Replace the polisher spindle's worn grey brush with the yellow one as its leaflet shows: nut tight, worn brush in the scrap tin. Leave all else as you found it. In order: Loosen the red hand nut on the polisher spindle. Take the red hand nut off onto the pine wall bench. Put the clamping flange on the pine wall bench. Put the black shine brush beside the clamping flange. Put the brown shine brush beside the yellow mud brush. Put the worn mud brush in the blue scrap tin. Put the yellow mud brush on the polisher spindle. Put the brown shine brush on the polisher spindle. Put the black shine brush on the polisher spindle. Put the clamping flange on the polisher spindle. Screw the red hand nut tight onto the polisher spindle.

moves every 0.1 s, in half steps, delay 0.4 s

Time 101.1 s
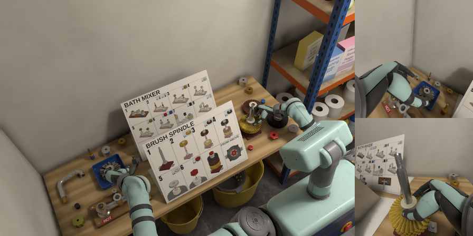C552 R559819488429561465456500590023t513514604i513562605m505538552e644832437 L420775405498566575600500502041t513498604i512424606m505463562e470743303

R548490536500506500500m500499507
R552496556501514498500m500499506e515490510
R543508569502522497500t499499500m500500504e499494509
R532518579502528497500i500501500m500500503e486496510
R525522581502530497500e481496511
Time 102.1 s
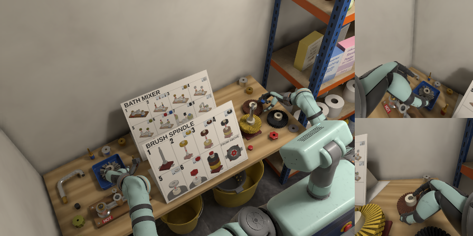C552 R575822513425563482478500597035t512507604i513571605m505536562e649828441 L420775405498566575600500502041t513498604i512424606m505463562e470743303

R503496499500502500500
R501496498
hold
hold
R483512496500498500500
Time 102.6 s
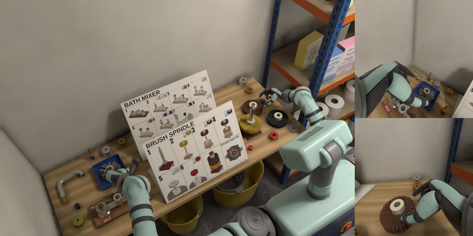C552 R577824521424565491488500599035t512507604i513571605m505537562e646828443 L420775405498566575600500502041t513498604i512424606m505463562e470743303

R464524493
R458524494501498498500
R463522495
R477512495500498500500
R492502497
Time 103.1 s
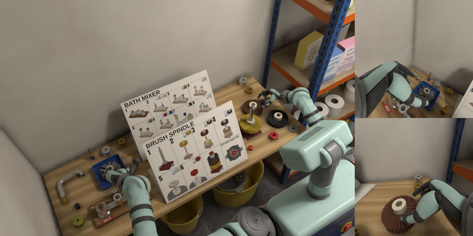C552 R574826520424565490487500599035t512507604i513571605m505537562e645828442 L420775405498566575600500502041t513498604i512424606m505463562e470743303

hold
R503498499
hold
hold
hold
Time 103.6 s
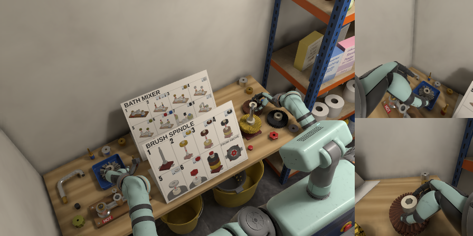C552 R567831519425565489486500599035t512507604i513571605m505537562e640829442 L420775405498566575600500502041t513498604i512424606m505463562e470743303

R501496498t500505500i500495500
hold
Rt500505500i500495500
R502498497t500504500i500495500
R499498497t500504500i500495500
Rt500504500i500495500
Rt500504500i500495500
Rt500504500i500495500
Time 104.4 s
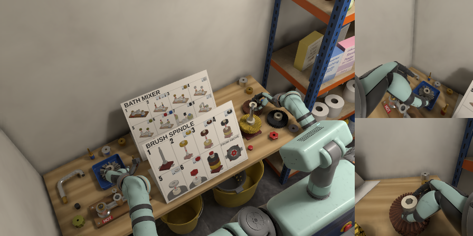C552 R567831519425565489486500599028t513511604i513567605m505537562e640829442 L420775405498566575600500502041t513498604i512424606m505463562e470743303

hold
Rt501510498i502489497m500500498
Rt501517496i502483495m500500497
Rt501519496i502481495
R501494498t501520495m500500497
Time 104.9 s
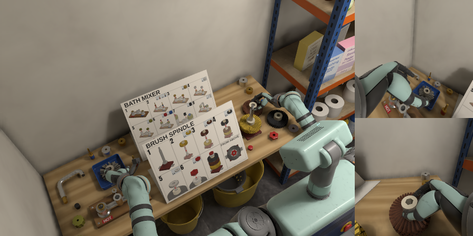C552 R567831519425565489486500599022t513515605i512562606m505536562e639829442 L420775405498566575600500502041t513498604i512424606m505463562e470743303

R502474497m500500497
R501448496i503481495
R499422487500494500500t502519496m500500497
R497402479500488500500
R496394473500486500500e498464539
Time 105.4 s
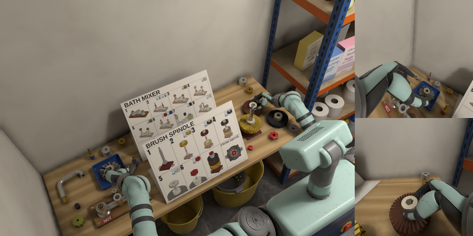C552 R566830519425565489486500599019t512516604i512560605m506537558e639829442 L420775405498566575600500502041t513498604i512424606m505463562e470743303

R494390470499486502500m500500498
R493390464499484502500
R492392461500482500500
R490396457500482500500
R490404450499484502500m500501499e495450537
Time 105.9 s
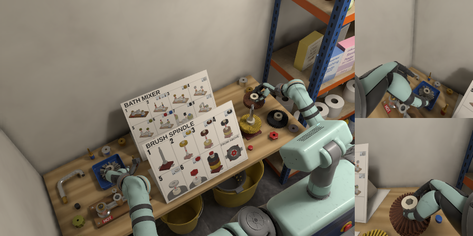C552 R565807514426565484478500598019t512516604i513560605m506537555e640823449 L420775405498566575600500502041t513498604i512424606m505463562e470743303

R485432432499484502500e496470521
R480466417500486500500e498490506
R484490427500492500500e501506496
R489504445e499514490
R495504468499496502500
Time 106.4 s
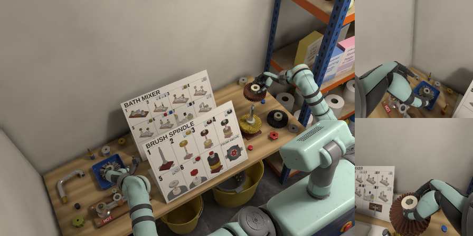C552 R562780502429565473464500593020t512516604i513560605m506537553e640809460 L420775405498566575600500502041t513498604i512424606m505463562e470743303

R501500488
hold
hold
R503500499500504500500
R503502499500508500500
